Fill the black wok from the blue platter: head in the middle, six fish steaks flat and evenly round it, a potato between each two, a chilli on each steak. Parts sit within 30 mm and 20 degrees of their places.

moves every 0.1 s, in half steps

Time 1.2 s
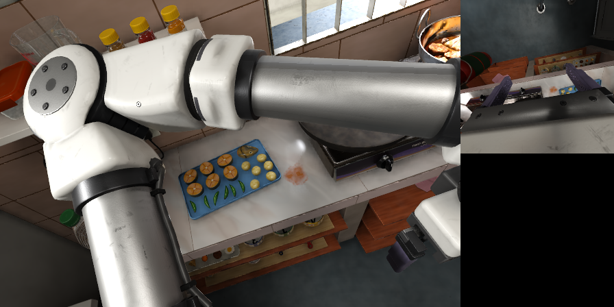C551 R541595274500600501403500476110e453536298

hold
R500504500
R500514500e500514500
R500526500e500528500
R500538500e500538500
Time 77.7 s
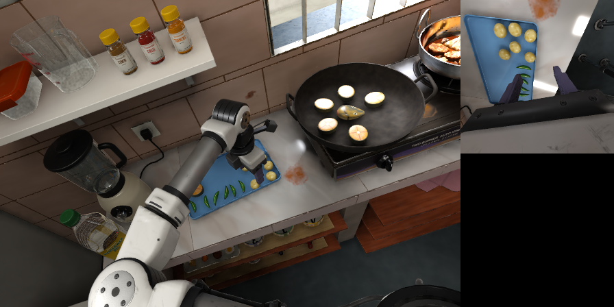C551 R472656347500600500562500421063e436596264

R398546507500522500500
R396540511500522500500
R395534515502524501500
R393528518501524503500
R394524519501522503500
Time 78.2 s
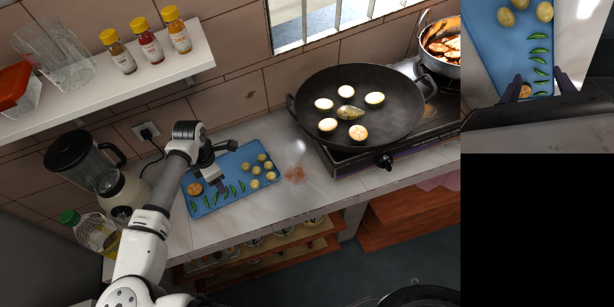C551 R444666351500600500544500410063e435602260

R403518521500520500500
R413512520500518500500
R435510516502512501500
R460508512502508501500
R483506508
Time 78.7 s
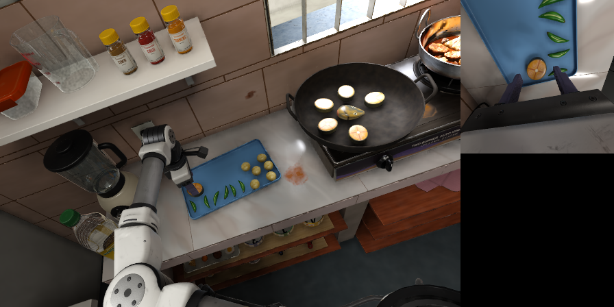C551 R424670355501600500531500405063e436605265

hold
R500500500
hold
R500502500
R500516500
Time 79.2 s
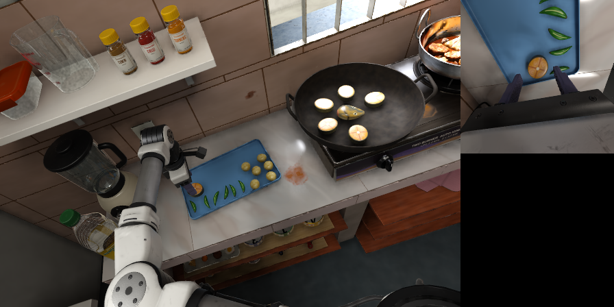C551 R424670355500600500530500405063e436605265

R501532498500498500500
R501540498
R500538500
R500528500
R500516500
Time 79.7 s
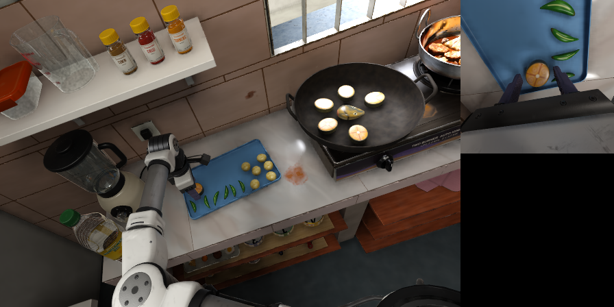C551 R424679355500600500531500405063e436609266

R500506500
hold
R500500500499500502482
R500500500
R500500500500500500500
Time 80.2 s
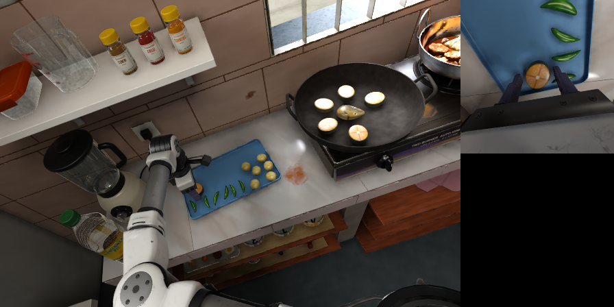C551 R424680355500600500531500405063e436609266

hold
hold
hold
hold
hold
R500486500
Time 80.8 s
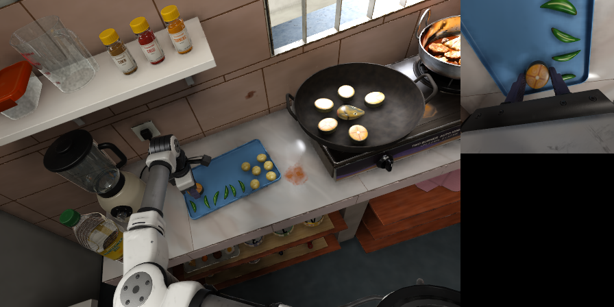C551 R424680355500600500531500405048e436609266

R506472499e498494492
R528462490500502500500
R555460480500504500500
R580458472500506500500
R595462471500506500500
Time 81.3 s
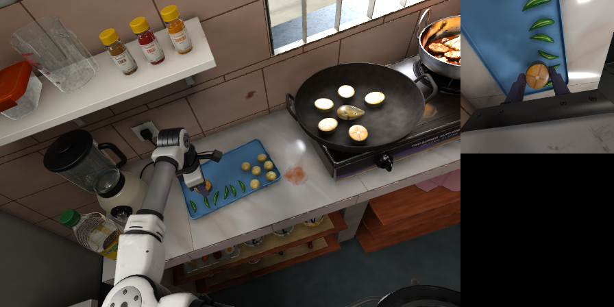C551 R437670351500600500528501404047e435605260

R600462474498508499500
R601460477498508499500
R602454483498508499500
R602450490501508498500
R599448498501508498500
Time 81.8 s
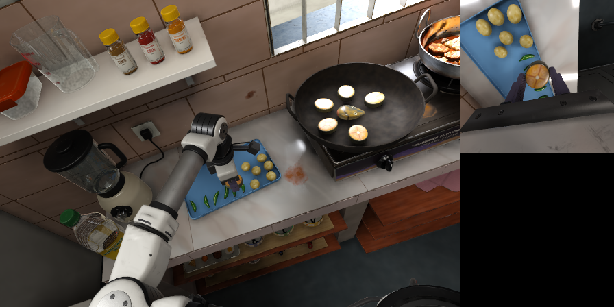C551 R463658346500600501521501402047e435598259

R597446501498508499500
R595444507498508499500
R596444513498508499500e516474555
R594444519500508500500e520476562
R595446524500508500500
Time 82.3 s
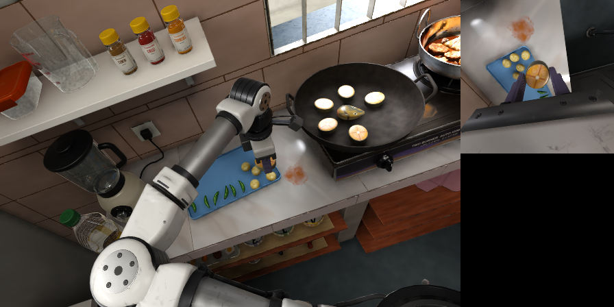C551 R489643349499600500514500401047e438591271

R594450529500508500500
R594454533500508500500
R595458539501510498500
R596464540501510498500
R598474541498508499500
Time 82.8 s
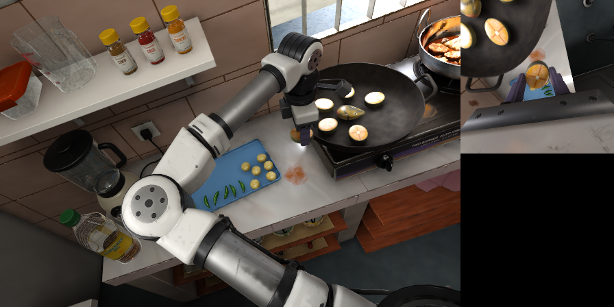C551 R515632358500600500506500400047e449583291

R601482540500508500500
R604492540500508500500
R602502539500508500500
R603512537501508498500
R604520533501508498500
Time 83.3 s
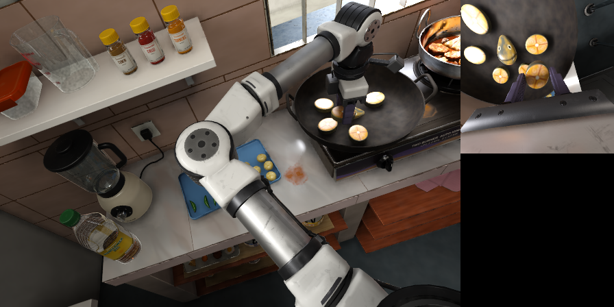C551 R542632368500600500499500400047e468581312

R602530529500508500500
R599538525502508501500
R590542518503508499500
R576540513501506498500
R552534509
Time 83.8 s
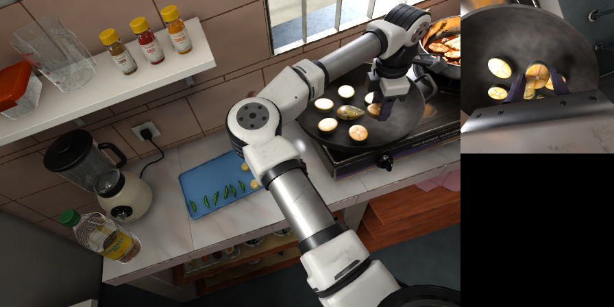C551 R566642373500600500492500400047e487585325

R534524504500502500500
R516512501
hold
hold
hold
R499514502
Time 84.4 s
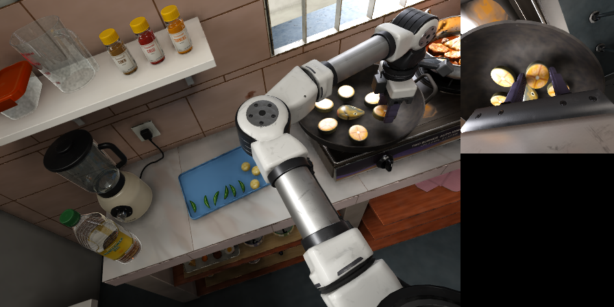C551 R569644373500600500492500400047e491587327

R499526502
R498530499
R498526499501502498500
R500518500
R500510500500500500512
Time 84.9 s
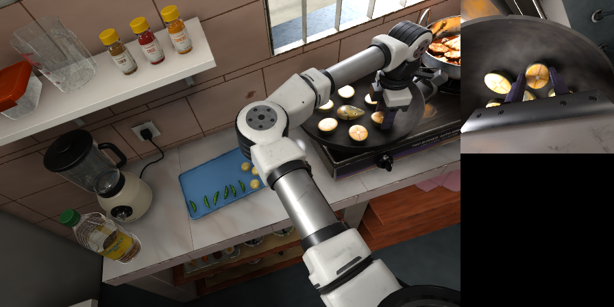C551 R568651373500600500491500400047e490590327

R500504500
hold
hold
hold
hold
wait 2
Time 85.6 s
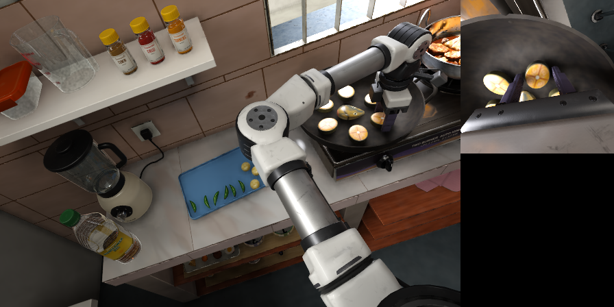C551 R568652373500600500491500400059e490591327

R500486500
R496470499
R476450496
R454440490500502500488
R428440482
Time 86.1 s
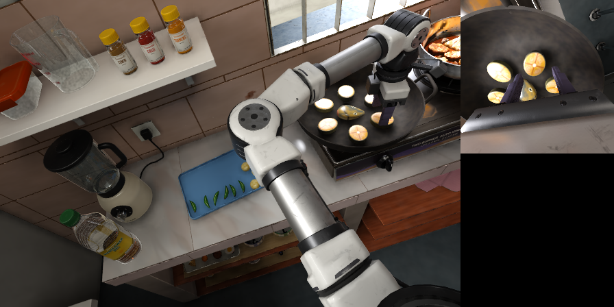C551 R564642373500600500490500400059e486586325

R411446475500504500500
R401456471500504500500
R396466467499504502500
R396478465499504502500
R395486462498504499500
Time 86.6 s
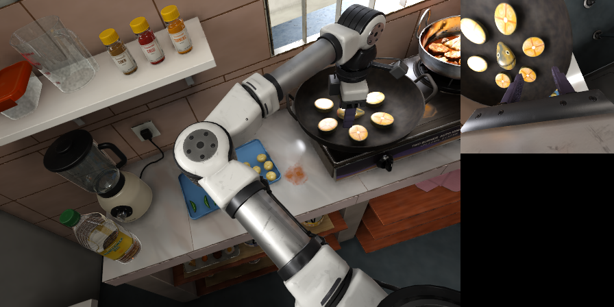C551 R538631365500600501487501401050e465581310

R396498457498504499500e425516426
R399510457
R400526458499504502500
R404538460499504502500
R407552465500504500500
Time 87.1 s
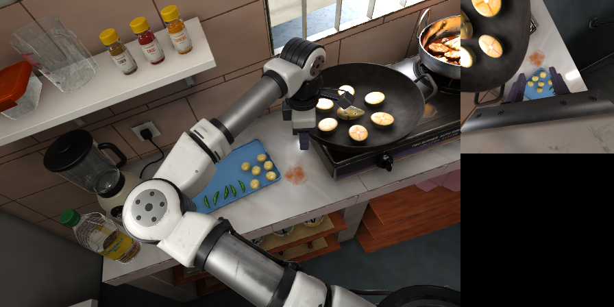C551 R510636354500600500484500401047e447586289

R413562471500504500500
R415570483500504500500
R420576493499504502500
R423580510499504502500
R426578527500504500500
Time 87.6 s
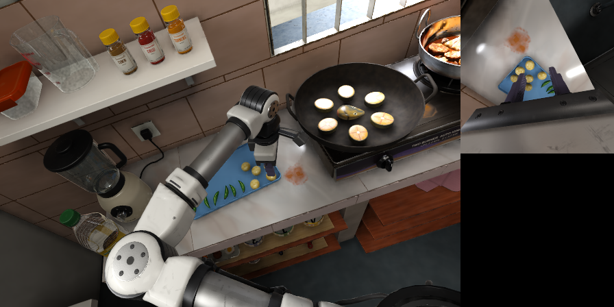C551 R488655351500600500480500402047e439597274

R428570545500504500500
R430558559500504500500
R436542568502504501500
R446528567
R463516554502502501500
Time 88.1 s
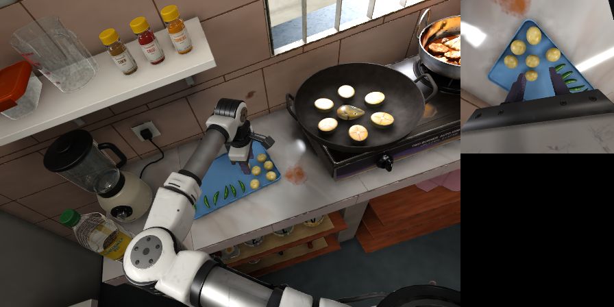C551 R471669366500600500477500403047e441605280

R475512536
R488506518
hold
R502498501
hold
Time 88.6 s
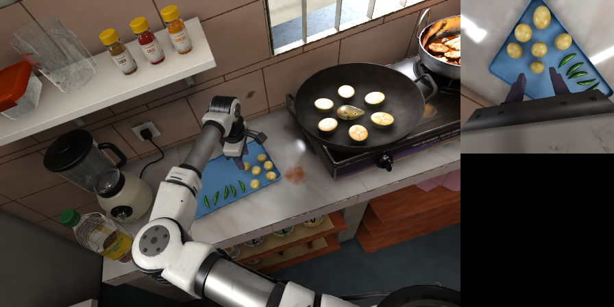C551 R467670370500600500476500403047e442605283

hold
hold
R500516500500498500500
R500534500
R500542500500498500500
R499538502
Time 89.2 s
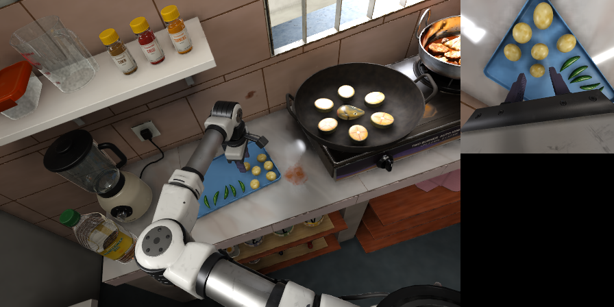C551 R467676371500600500477500403047e442608283

R500528500
R500518500
hold
hold
R500500500500500500480
hold
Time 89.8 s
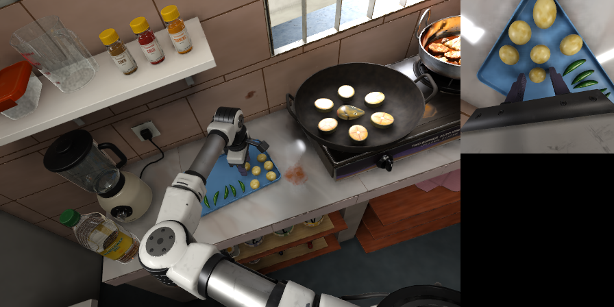C551 R467680371500600500477500403047e443610283

hold
hold
hold
hold
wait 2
R500486500
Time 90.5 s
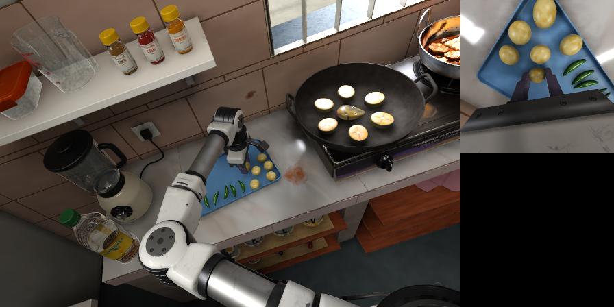C551 R467680371500600500477500403033e443610283

R502470497
R515454474500510500500
R531446451500520500500e483478464
R547440435498528499500
R558438430498530499500
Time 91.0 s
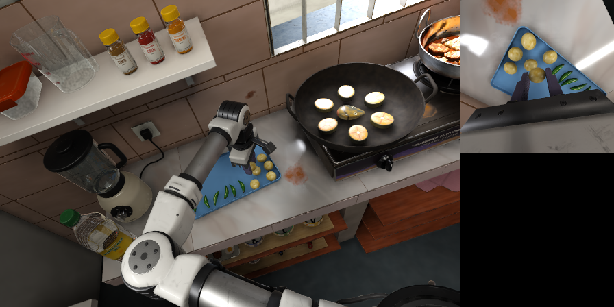C551 R475667360500600500463500407033e440605277

R568436433498532499500
R574434442498534499500
R579430455498534499500
R582428469500534500500
R586428484500534500500
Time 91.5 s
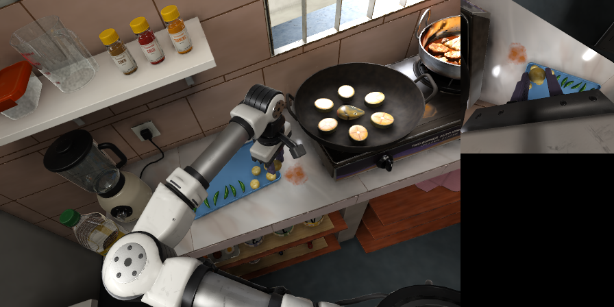C551 R495648348500600501437500423033e439595274

R590430496498534499500
R591434512498532499500
R595440524500532500500
R597450535500534500500
R597458543500534500500
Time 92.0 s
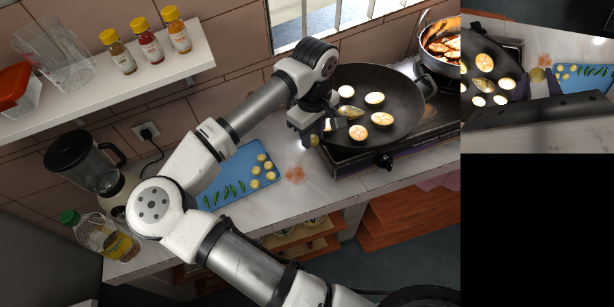C551 R520633353500600500416500446033e449586292

R597468550500532500500
R596478554500532500500
R596490559500532500500
R597500560501532498500
R597512560501532498500
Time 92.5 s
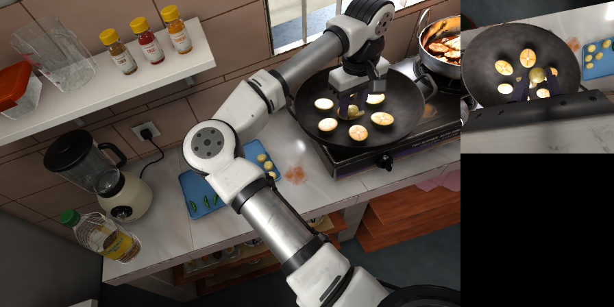C551 R546629367500600499404500473033e470583314

R594524560503532499500
R592534556503532499500
R589544551501532498500
R581550544500530500500
R569550538502526501500
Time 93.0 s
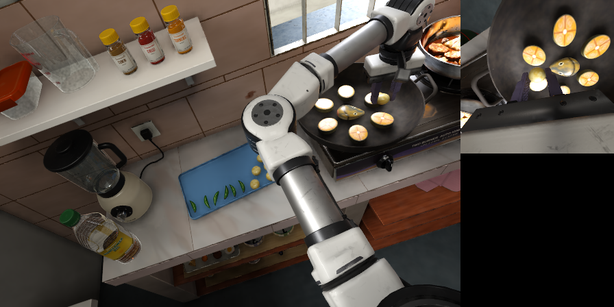C551 R570639380500600499400500501033e494589328

R548542526503518499500
R529532515501512498500
R513518506
hold
hold
hold
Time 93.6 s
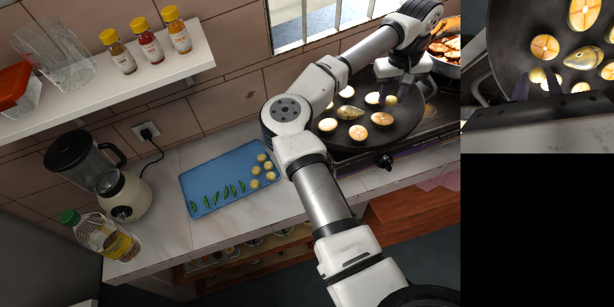C551 R575644383500600500400500509033e501592331

R497514501
R497526501
R500530500
R500526500
R500518500
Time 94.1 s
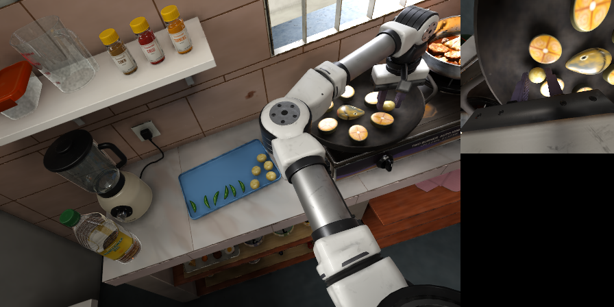C551 R575650383500600500400500509033e500595331

R500512500500500500511
hold
hold
hold
hold
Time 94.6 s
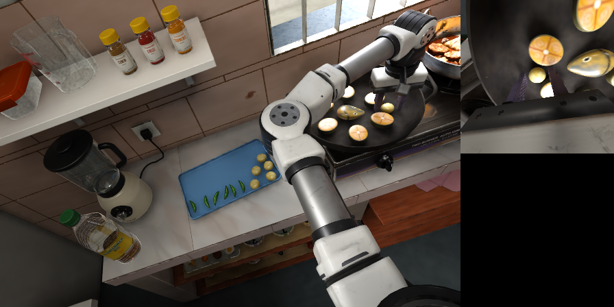C551 R575652383500600500400500509044e500596331

hold
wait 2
R500486500
R500470500500498500500
R498448499500490500500
R496432495500478500500
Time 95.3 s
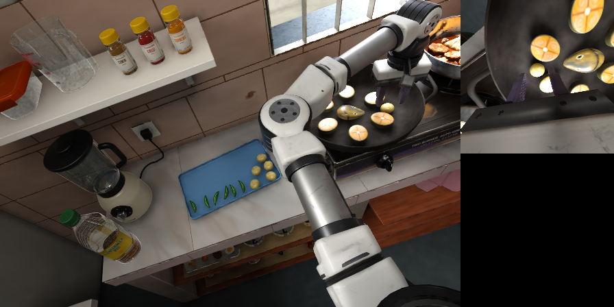C551 R575644383500600500400500504044e500593331

R489424488500468500500
R483426479500464500500
R474434470500462500500
R470442462500460500500
R463454455500460500500
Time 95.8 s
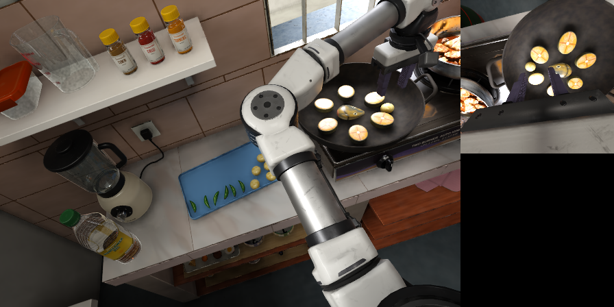C551 R569626375500600501405501470044e494582327

R460464448499462502500
R455474445499462502500
R453482445500462500500
R450492446498462499500
R448500445498462499500
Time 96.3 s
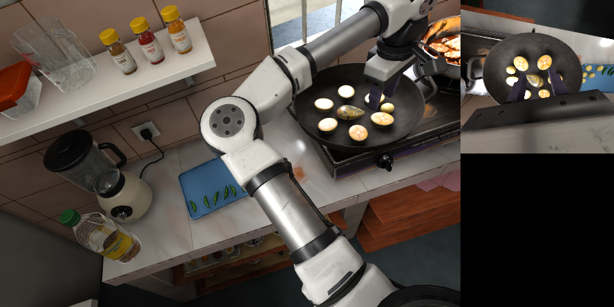C551 R556621361500600500421501438044e479577318

R447506446499462502500e441500459
R446510451499462502500
R447516454498462499500
R446520455498462499500
R443524459500462500500
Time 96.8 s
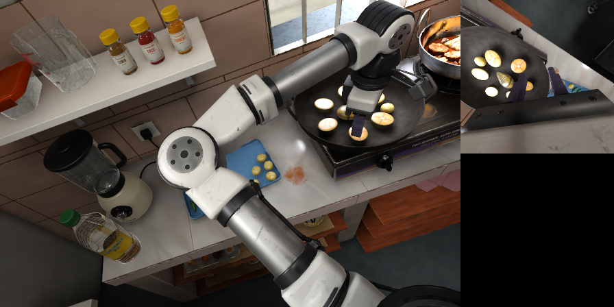C551 R542625348500600500447501415044e464577306

R443526463499462502500
R442530467498462499500
R442532472498462499500
R441534476500462500500
R440536481499462502500
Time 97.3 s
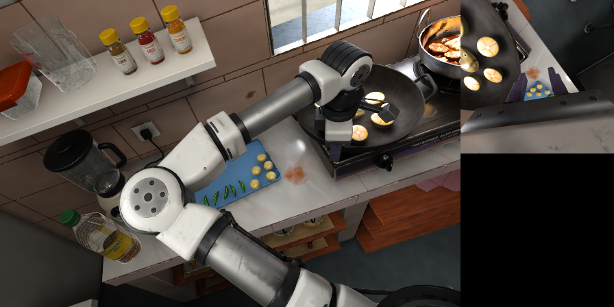C551 R526633341500600500480500402044e451579292

R440538485499462502500
R438538491500462500500
R437540496500462500500
R438540501500460500500
R439540507500460500500
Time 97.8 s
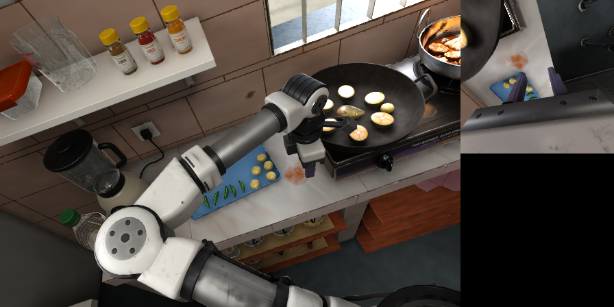C551 R510644340500600500517500401044e443583279

R440540512500462500500
R441540518500462500500
R441538522499462502500
R442536528500462500500
R443536534502462501500
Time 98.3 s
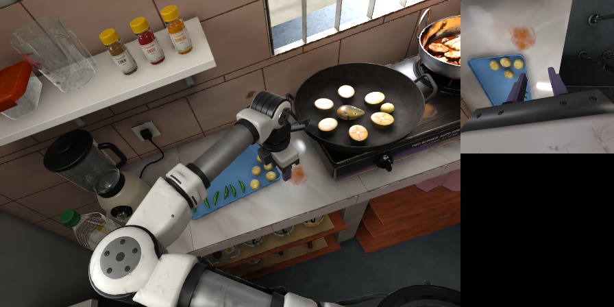C551 R494654346501600500550500413044e440587273

R445538537502462501500
R447536541500462500500
R449534545500462500500
R453534548499462502500
R458536551501464503500
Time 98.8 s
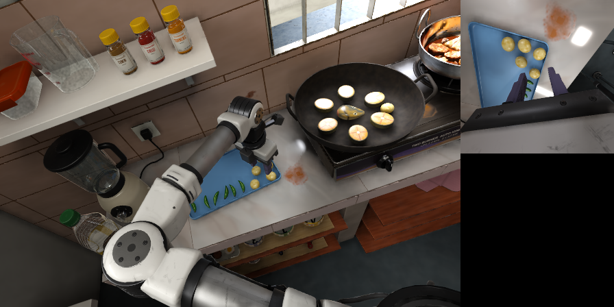C551 R480664357500600499577499436044e440592276

R460536550502464501500
R473532540502472501500
R486526527500480500500
R495514514
hold
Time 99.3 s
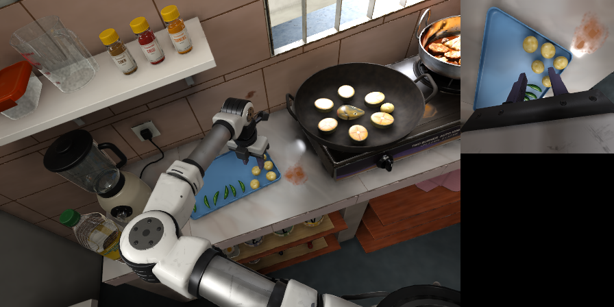C551 R475670365500600500588500452044e442596282

R500500500502500501500
hold
hold
R500516500
R500534500
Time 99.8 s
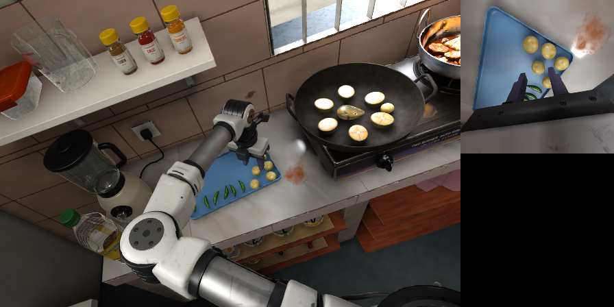C551 R475672365500600500588500452044e442597282

R502542501
R502538501
R500528500
R498516499
R498506499
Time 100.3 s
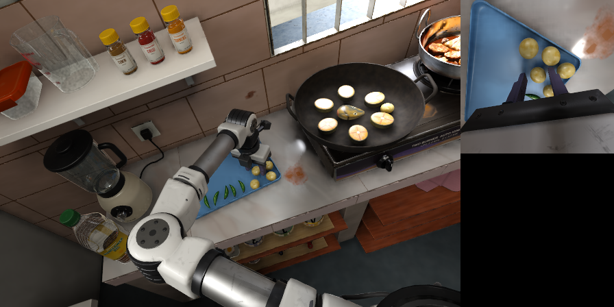C551 R475680365500600500588500452044e442601283

R500502500
R500500500500500500481
hold
hold
hold
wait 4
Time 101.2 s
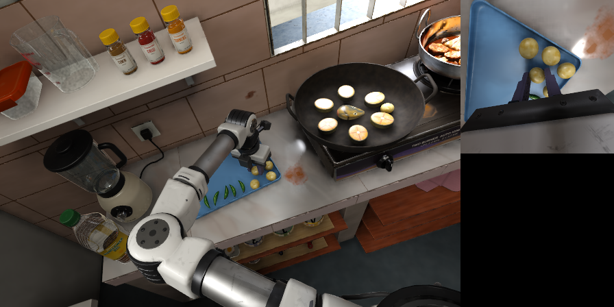C551 R475680365500600500588500452029e442601283

R500488500
R502472497500502500500
R509452480500504500500
R520436460498506499500
R533426445498508499500
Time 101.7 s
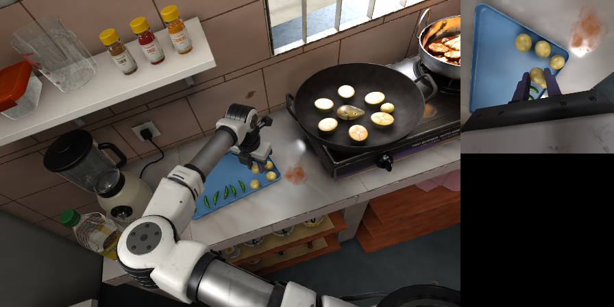C551 R477671361500600500586500449029e441595279

R545424441500510500500
R554422450500510500500e497460473
R561418462498510499500
R567418483498512499500
R574420502498512499500
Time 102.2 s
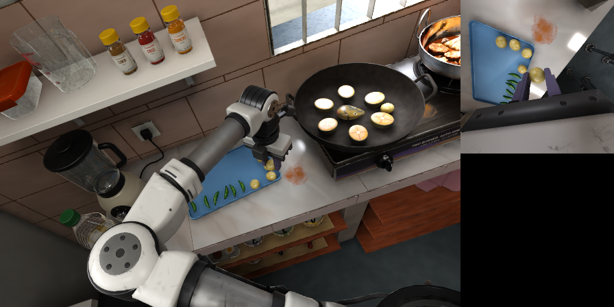C551 R492649350500600500581500442029e441584275

R579428523498512499500
R579436540500512500500
R579446554500512500500
R578456563500512500500
R578466571500512500500
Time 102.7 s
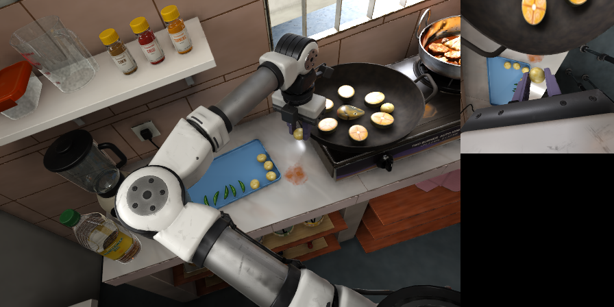C551 R513633361500600499574500433029e453576293

R577474575502512501500
R575484578502512501500
R576492579501512498500
R576502579501512498500
R576508579502512501500
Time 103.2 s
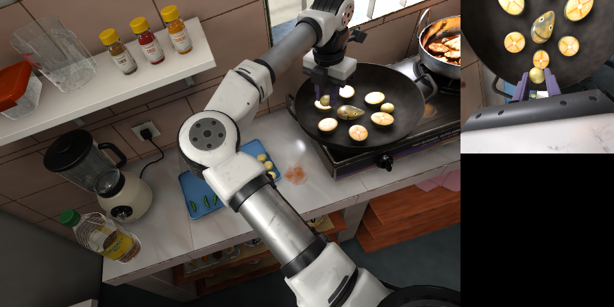C551 R534629381500600499566499425029e473577314

R576516579502512501500
R577524575503512499500
R578534571503512499500
R576540567503510499500
R571544556502510501500
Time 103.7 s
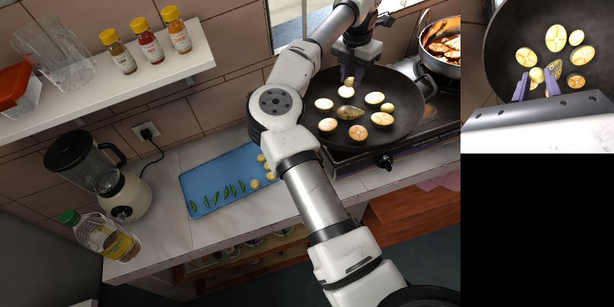C551 R555636400500600499558499418029e499583329

R560546544502508501500
R544540528501506498500
R525530517501504498500
R510516507
R503506502
